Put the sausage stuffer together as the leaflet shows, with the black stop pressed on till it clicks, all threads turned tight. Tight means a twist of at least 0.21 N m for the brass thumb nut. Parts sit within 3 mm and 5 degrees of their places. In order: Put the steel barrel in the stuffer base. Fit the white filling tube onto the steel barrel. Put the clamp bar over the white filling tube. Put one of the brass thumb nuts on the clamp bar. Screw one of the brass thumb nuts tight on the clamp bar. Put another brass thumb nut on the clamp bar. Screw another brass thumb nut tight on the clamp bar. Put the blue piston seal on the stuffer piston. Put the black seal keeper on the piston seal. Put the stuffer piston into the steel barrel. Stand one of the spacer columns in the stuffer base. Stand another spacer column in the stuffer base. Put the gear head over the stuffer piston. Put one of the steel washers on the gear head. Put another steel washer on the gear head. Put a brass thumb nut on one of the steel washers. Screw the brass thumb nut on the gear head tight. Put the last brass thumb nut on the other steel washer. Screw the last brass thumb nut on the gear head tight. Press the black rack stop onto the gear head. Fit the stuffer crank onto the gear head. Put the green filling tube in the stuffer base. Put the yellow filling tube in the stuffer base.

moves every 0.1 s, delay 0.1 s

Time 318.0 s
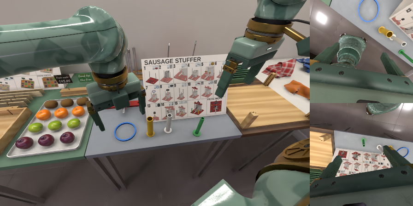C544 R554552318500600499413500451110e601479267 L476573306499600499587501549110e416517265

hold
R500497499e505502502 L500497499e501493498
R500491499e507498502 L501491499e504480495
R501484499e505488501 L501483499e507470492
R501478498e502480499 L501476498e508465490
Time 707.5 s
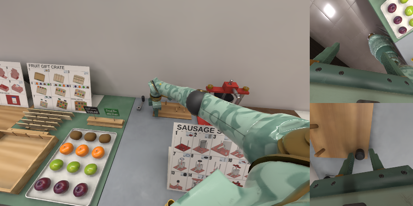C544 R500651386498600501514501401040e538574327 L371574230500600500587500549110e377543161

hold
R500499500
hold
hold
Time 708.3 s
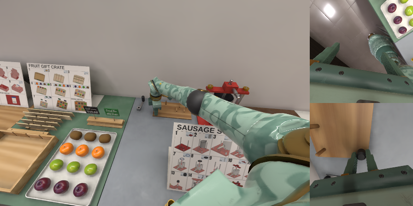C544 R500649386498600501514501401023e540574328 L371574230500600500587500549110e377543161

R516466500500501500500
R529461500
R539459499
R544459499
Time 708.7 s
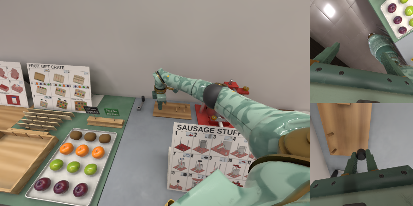C544 R510633386498600502514502401023e558568331 L371574230501600500587500549110e377543161

R546459499499501500500
R547460500
R547459500
R547460500
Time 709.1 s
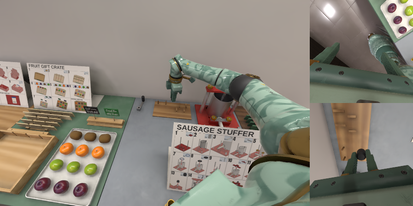C544 R530617386498600502513502401023e577559330 L371574230501600500587500549110e377543161

R547461499
R548462499499501500500
R548462499
R549463498
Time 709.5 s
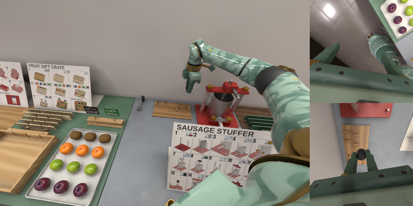C544 R549601385498600501513501401023e591550325 L371574230500600500587500549110e377543161

R550464498
R551465498
R551466498
R552469498
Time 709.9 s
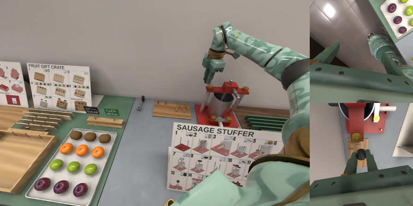C544 R571586384498600501513501401023e601543319 L371574230500600500587500549110e377543161

R552471498499501500500
R549476499
R542482500500501499500
R530488501
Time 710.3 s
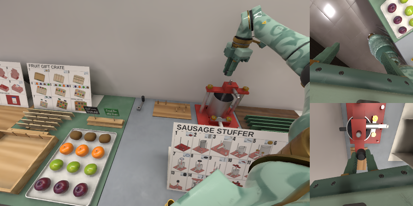C544 R591576384497600501512501401023e605539315 L371574230500600500587500549110e377543161

R518492501
R508497501
R503499500
hold
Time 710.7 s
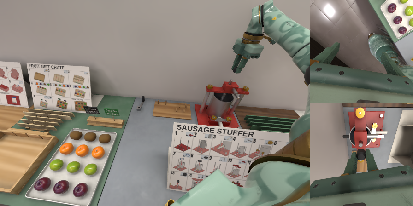C544 R596574384498600501512501401023e606538314 L371574230500600500587500549110e377543161

hold
R500504500
R501509500
R502516500
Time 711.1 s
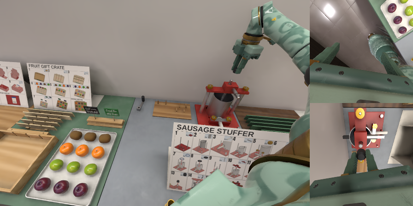C544 R596576384498600501512501401023e606538314 L371574230500600500587500549110e377543161

R502520500
R502517500501500500500
R502512500
hold
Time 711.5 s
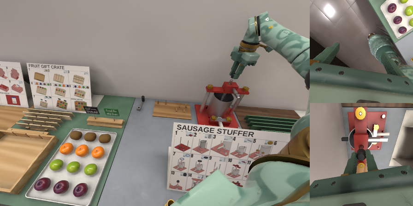C544 R597583384498600501511502401023e607540313 L371574230500600500587500549110e377543161

hold
R500500500
hold
hold
R500502499
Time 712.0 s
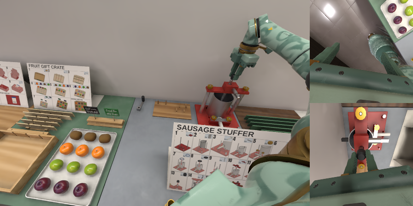C544 R597584384498600502511502401023e607540313 L371574230500600500587500549110e377543161

R500504499
R500505500
R500505500
R500506500
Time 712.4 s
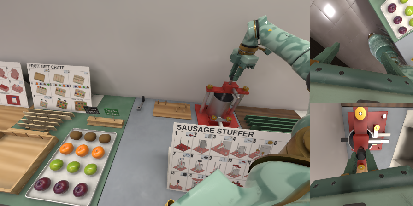C544 R597586384498600502511502401023e607541313 L371574230500600500587500549110e377543161

R501506499
R501499500
R501496500
hold
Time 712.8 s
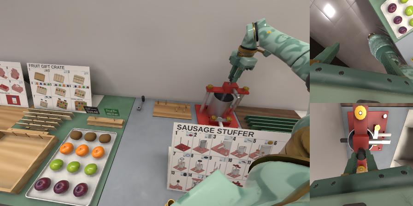C544 R597586384498600502511502401023e607541312 L371574230500600500587500549110e377543161

hold
hold
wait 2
R501501499
R501503499
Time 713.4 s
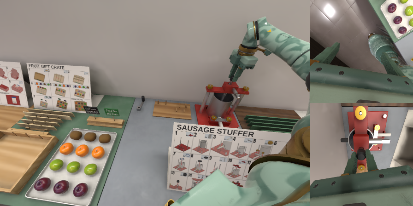C544 R597586384498600502511502401023e608541312 L371574230500600500587500549110e377543161

R500504500
R500505500
R500505500
R501504499
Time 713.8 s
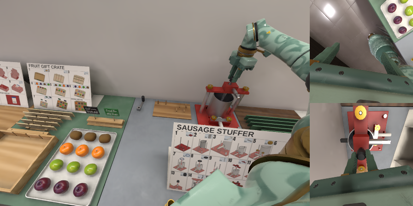C544 R597588384498600502511502401023e608541312 L371574230500600500587500549110e377543161

hold
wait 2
R501503500
R501504500
R501505499
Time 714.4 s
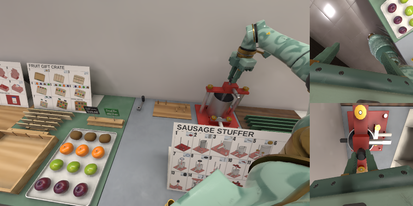C544 R597588384498600502511502401023e608541312 L371574230500600500587500549110e377543161

R502507499
hold
R502507500
hold
